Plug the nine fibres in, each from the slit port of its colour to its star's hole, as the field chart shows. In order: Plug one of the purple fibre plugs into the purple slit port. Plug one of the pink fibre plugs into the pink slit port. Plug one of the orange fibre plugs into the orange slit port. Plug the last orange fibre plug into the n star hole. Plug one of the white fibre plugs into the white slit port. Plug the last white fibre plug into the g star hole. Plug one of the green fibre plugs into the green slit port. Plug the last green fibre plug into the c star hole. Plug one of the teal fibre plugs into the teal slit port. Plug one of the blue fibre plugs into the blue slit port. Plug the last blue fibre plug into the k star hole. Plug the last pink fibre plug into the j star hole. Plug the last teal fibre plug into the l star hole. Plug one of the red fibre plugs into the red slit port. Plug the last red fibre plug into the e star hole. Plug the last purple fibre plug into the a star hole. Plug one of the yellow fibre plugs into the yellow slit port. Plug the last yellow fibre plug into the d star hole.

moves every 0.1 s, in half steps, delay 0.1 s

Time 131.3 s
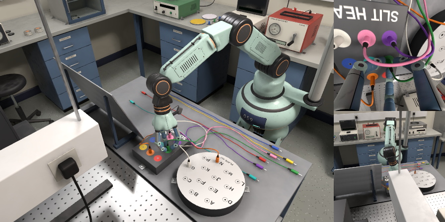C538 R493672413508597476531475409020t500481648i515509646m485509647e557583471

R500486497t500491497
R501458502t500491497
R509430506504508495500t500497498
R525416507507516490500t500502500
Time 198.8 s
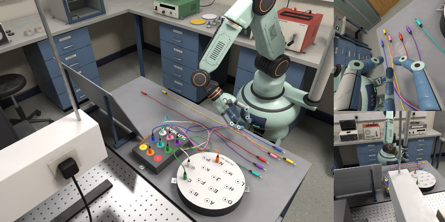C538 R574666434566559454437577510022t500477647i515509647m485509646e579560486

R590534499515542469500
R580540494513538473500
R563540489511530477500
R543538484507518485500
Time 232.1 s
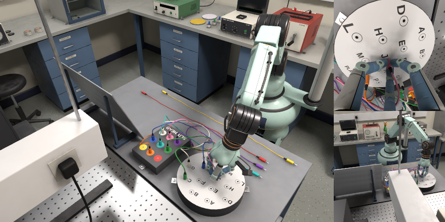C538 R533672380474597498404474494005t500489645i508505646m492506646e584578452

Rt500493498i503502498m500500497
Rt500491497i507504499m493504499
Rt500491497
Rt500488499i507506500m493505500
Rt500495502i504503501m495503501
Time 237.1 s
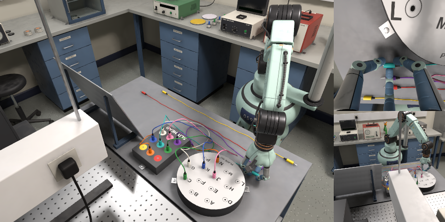C538 R572685388500600500469500595018t500483646i515509646m485509646e592571455

Rt500502500i496498500m499500500
Rt500501500i500499500m500499500
Rt500504498i495497497m506496497
Rt500508496i491495494m511494494
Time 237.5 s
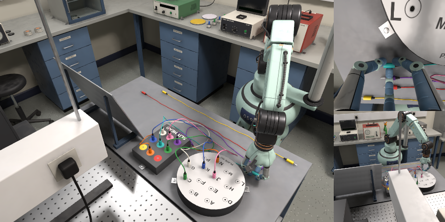C538 R572685388500600500469500595016t500484646i513507646m485508647e592571455

Rt500510495i487493493m514492492
Ri489495494
Rm513492493
Ri493501498
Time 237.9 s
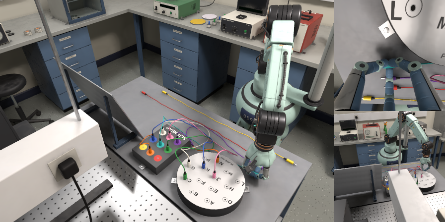C538 R572685388500600500469500595007t500489644i508501643m487508646e592571455

hold
hold
R501498487500508500500i493502498m513491493
R500494476500520500500
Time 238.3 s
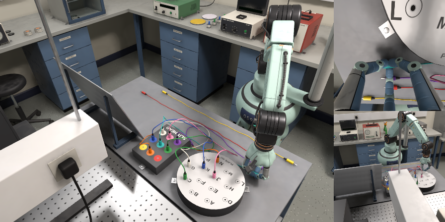C538 R572685387500600500471500596007t500490644i508501643m487508646e592572455

R500494466500536500500i493499496m513492493
R500496466500548500500
R500498466500554500500
R497498472499546498500
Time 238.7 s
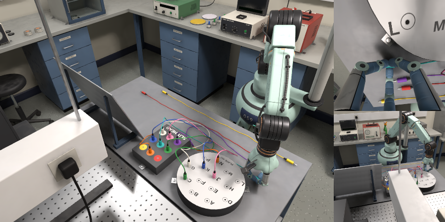C538 R572684380500600500503500600006t500490644i508501643m487508646e592575451

R495498484498528497500
R496500495499510498500
R500500500500502500500
R500500500
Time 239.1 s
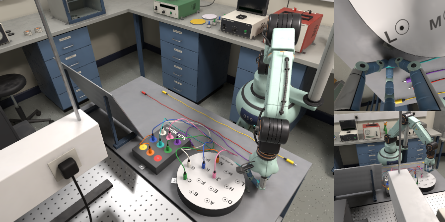C538 R572684378501600499516501599006t500490644i508501643m487508646e592577450

hold
hold
Rt500496499i503502500m498501500
Rm497502500
hold
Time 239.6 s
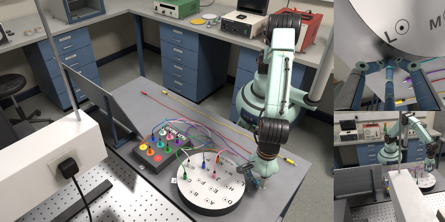C538 R571684378501600499516501599009t500489643i509501642m486509646e592577450

Rt500495500i503502500m498501500
Rt500492502i504504502
Rt500492503i504505503m500499501
Ri502504502
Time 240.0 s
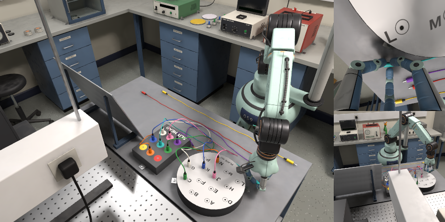C538 R571684378501600499516501599018t500481644i513505643m484510646e592577450

Rt500497502i501503502
hold
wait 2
R501478502500496500500t500502501i503502501m498501500
R500458503500488500500
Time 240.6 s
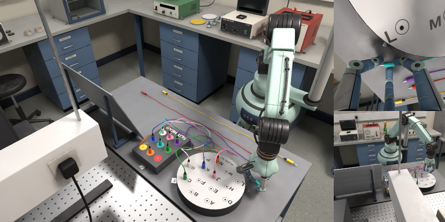C538 R571684378501600499515500599023t500477646i515508646m485509647e592576450

R495450511500470500500t500502500
R492454520501454502500i501501500m499501500
R491466529501448502500
R489486530501450502500
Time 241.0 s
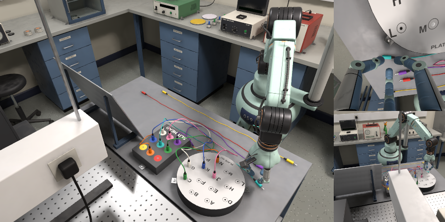C538 R570673381501600500490500599025t500479647i518510647m483510647e593571456

R492512520500466500500
R497530507500486500500
R501526502
R500510500500498500500
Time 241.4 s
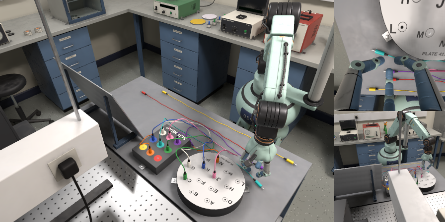C538 R569676385500600500469500595025t500479647i518510647m483510647e592571456

hold
hold
R506502488500482500500
R511506477500462500500
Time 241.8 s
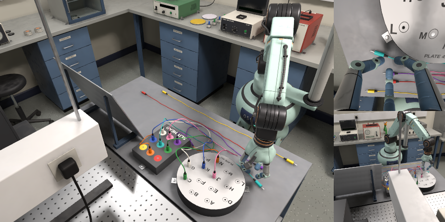C538 R569677385500600500467500594025t500479647i518510647m483510647e592571455

R511508475500452500500
R511508477500452500500
R509506479500452500500
R511506477500452500500
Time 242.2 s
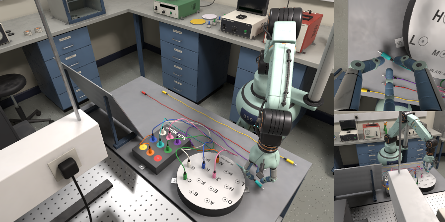C538 R572678379500600500437500578025t500479647i518510647m483510647e593574452

R512508476499454498500
R511506477499460498500
R505504486500478500500
hold
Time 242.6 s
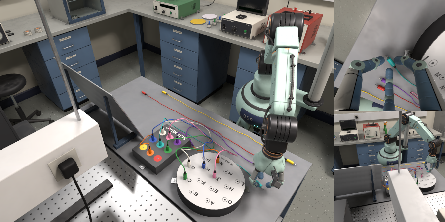C538 R574679375500600500416500554025t500479647i518510647m483510647e594577449

hold
hold
R499504516
R500510527
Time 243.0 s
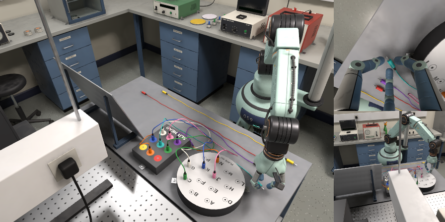C538 R574680376500600500416500554025t500479647i518510647m483510647e594576449

R501516522
R500522507
R500522500
R500518500
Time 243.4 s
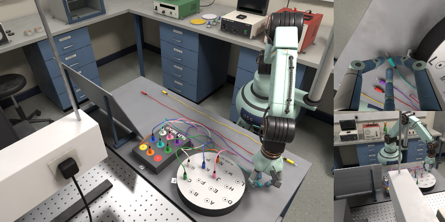C538 R574684378500600500416500554025t500479647i518510647m483510647e593576449

R500510500
hold
hold
Rt500505500i496498500m504497500
hold
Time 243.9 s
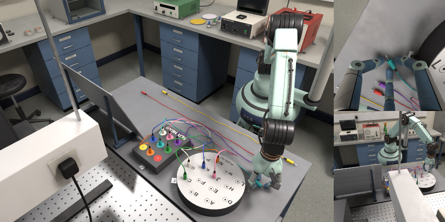C538 R574685378500600500416500554025t500480646i517510646m483510647e593577449

Rt500505500m504497500
Rt500505500i496498500m505498500
Rt500505500i501500500m505498500
Rt500501500i499499500m501500500
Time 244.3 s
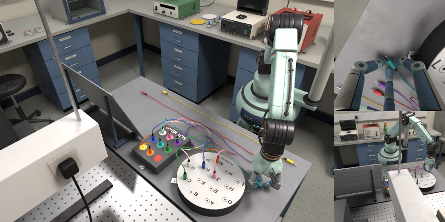C538 R574685378500600500416500554015t500485647i514509647m487507647e593577449

Rt500504498i494496497m505497497
Rt500507496i488492494m509495494
Rt500510494i485491491m512493492
Ri486491492m510496495
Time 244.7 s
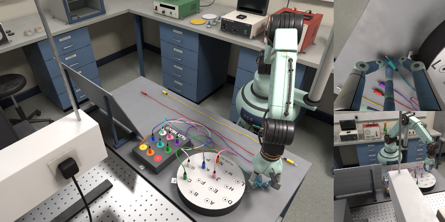C538 R574685378500600500416500554010t500487646i513508646m491504645e593577449

Rm507499497
Ri488490493m506501498
Rm506502498
Ri488489493
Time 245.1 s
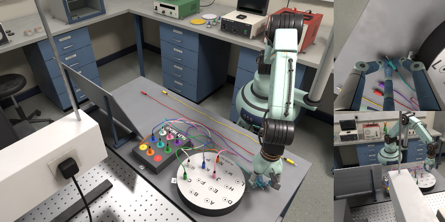C538 R574685378500600500416500554007t500488645i513509646m492502643e593577449

hold
R506500505500498500500
R518496514500492500500i488488492m506503498
R532494524500480500500
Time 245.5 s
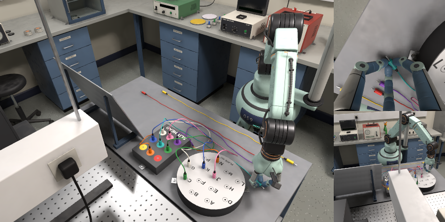C538 R576685380500600500414500551008t500488645i513509646m493502644e594575450

R543494533499464498500
R551496540499452498500i488487491m506504498
R554498540500446500500
R549500536500450500500
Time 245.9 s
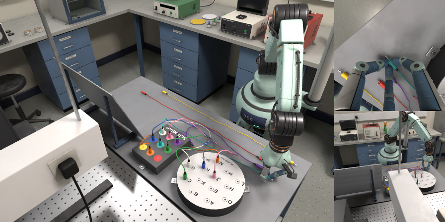C538 R586684387500600500402500521008t500489645i514508646m493504644e598569456

R542500531502460499500t501507496m505503499
R536500526502472499500
R525502521502486499500
R517504513t501506498i488488492m502504501
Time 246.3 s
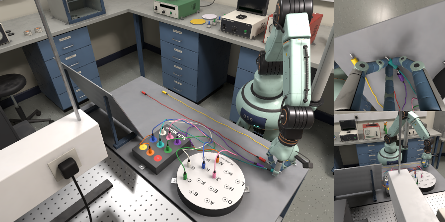C538 R594684393500600500400500499008t500489645i514508646m493504644e601566459

Rt501504499i490491494m500504501
Rt501504499i489490493
R498500501500500500500t501502499i489494494m502502500
Rt501501499i492497496m500501500
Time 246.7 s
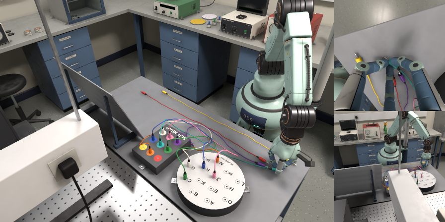C538 R595684394500600500400500499007t500489645i512504645m491506645e601566459

Rt501501499m501500499
Rt501502499i492498496m503499498
Rt501502499
Rt501502499
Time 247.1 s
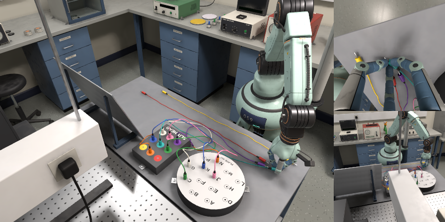C538 R595684394500600500400500499007t500489645i511505644m490506645e601566459

Rt501503499i492497496m504498498
Rt500500499i495499497m501500499
Rt500496499i503502500m497502500
hold
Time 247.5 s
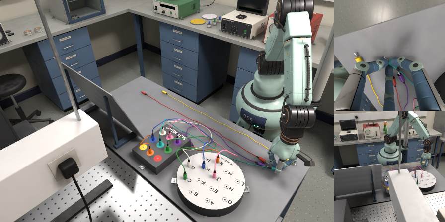C538 R595685394500600500400500499008t500488644i511505644m490506645e601566459

Rt500496500i503501500m498503500
Rt500494500i503501499m497502499
Rt500493502i503502501m497502501
Rt500494502i501502502
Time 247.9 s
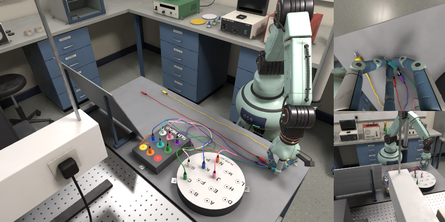C538 R595685394500600500400500499018t500481644i515507644m487508645e601566459

Ri499501501m499500501
Rt500498501i499500501m500500501
Ri500500501
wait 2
R500498500
R494486502498502494500
R489474505497506485500
